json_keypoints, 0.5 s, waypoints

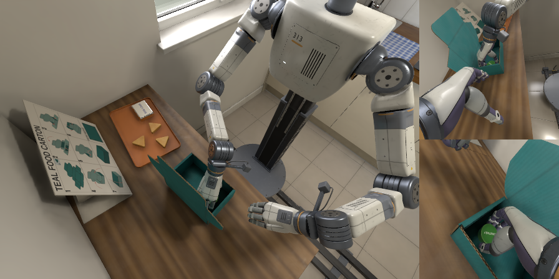R 573 62 904, 1 0 -100, 88 48 0, 48, tips 16 14 125, 21 76 126, 4 77 126, -12 70 122, -28 72 109. L 495 248 1019, -15 -9 -98, -49 87 0, 96, tips 15 12 123, 21 -105 124, 4 -106 125, -12 -107 122, -27 -103 103. Base. Camera 779 218 1724, -39 -37 -84, -74 68 4
{"right": {"points": [572.1, 62.4, 1023.8, 543.1, 46.0, 903.7, 602.3, 78.6, 904.0], "thumb": [15.9, 13.8, 124.7], "index": [21.3, 76.1, 125.8], "middle": [4.5, 76.7, 125.7], "ring": [-12.3, 70.0, 121.8], "little": [-27.9, 72.1, 109.3]}, "left": {"points": [512.9, 258.4, 1137.0, 466.3, 298.5, 1018.8, 523.0, 197.3, 1018.9], "thumb": [14.8, 12.0, 123.0], "index": [21.1, -105.5, 124.3], "middle": [4.2, -106.0, 125.4], "ring": [-12.2, -107.0, 122.0], "little": [-27.4, -103.1, 102.9]}, "base": [0.0, 0.0, 0.000]}

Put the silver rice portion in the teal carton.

{"right": {"points": [572.9, 61.9, 1024.9, 524.1, 35.0, 904.7, 622.8, 88.6, 905.1], "thumb": [15.3, -7.5, 124.3], "index": [21.3, 100.0, 125.8], "middle": [4.5, 100.0, 125.3], "ring": [-12.4, 101.1, 121.5], "little": [-27.7, 99.6, 105.0]}, "left": {"points": [512.3, 257.6, 1137.5, 465.6, 297.7, 1019.3, 522.4, 196.5, 1019.5], "thumb": [14.8, 12.1, 123.3], "index": [21.0, -105.7, 124.6], "middle": [4.3, -105.5, 125.8], "little": [-27.7, -104.9, 101.8]}, "base": [0.0, 0.3, 0.000]}
